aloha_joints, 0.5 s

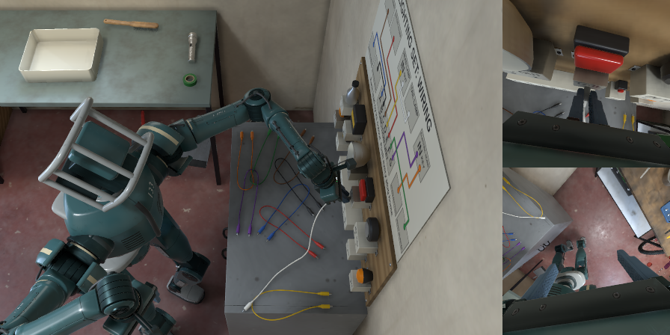R joints 160 49 -118 100 -42 110 -131, 319 -253 1340, 0 0 -100, 0 -100 0, 110. L joints 99 55 -87 92 66 -85 62, 587 361 1149, 50 25 -83, 44 -90 0, 11. Torso joints 452. Base. Camera 671 -365 2421, -26 46 -85, 88 47 -1
[1.735, 0.967, -1.511, 1.604, 1.149, -1.483, 1.078, 0.10, 2.801, 0.854, -2.060, 1.753, -0.736, 1.928, -2.286, 1.00, 0.452, 0.000, 0.000, 0.000]

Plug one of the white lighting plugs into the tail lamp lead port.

[1.733, 0.986, -1.506, 1.647, 1.124, -1.476, 1.104, 0.19, 2.802, 0.857, -2.060, 1.755, -0.736, 1.929, -2.286, 1.00, 0.452, 0.000, 0.000, 0.000]
